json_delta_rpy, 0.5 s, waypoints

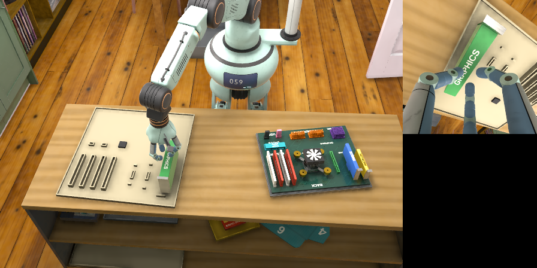R 616 -246 127, 0 -1 -100, -5 -100 1, 26, tips 0 -21 147, 17 11 147, -18 10 147. Base. Camera 1474 -6 1176, -67 -9 -74, -9 100 -4

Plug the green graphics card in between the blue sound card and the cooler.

{"arm": {"position": {"x": -0.4, "y": 0.8, "z": -2.0}, "rotation": {"roll": -0.2, "pitch": -0.1, "yaw": 0.0}, "index": {"index_x": 0.3, "index_y": 0.1, "index_z": 0.1}, "middle": {"middle_x": 0.9, "middle_y": -0.2, "middle_z": -0.4}}, "base": {"forward": 0.1, "left": 0.1, "turn_left": 0.0}}
